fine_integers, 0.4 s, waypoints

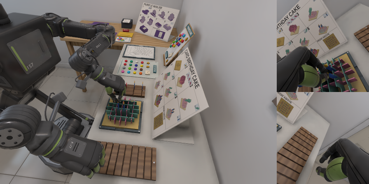R 526 -328 162, 0 0 -100, 99 11 0, 2, tips 15 34 125, 16 59 125, 6 44 74, -10 41 66, -21 39 59. L 510 -64 142, 7 1 -100, -97 -24 -7, 0, tips 15 -39 124, 16 -52 126, 6 -44 68, -10 -41 60, -22 -40 55. Base. Camera 667 -439 591, -13 70 -70, 97 22 5
52626,-32753,16192,20899,23445,74,224,1484,3422,12462,1589,5926,12496,635,4365,7427,-970,4057,6595,-2144,3915,5950,50961,-6370,14225,-24342,18976,-753,0,1489,-3880,12442,1649,-5193,12576,636,-4389,6820,-1040,-4079,6046,-2176,-4022,5491,0,0,0

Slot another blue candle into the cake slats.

52621,-32758,16196,20900,23447,75,271,1470,3428,12463,1563,5984,12544,631,4363,7384,-977,4063,6532,-2114,3931,5885,50973,-6386,13437,-24341,18980,-751,0,1499,-4509,12273,1730,-4618,12407,632,-4384,6865,-1055,-4081,6013,-2134,-4027,5497,-13,-11,1
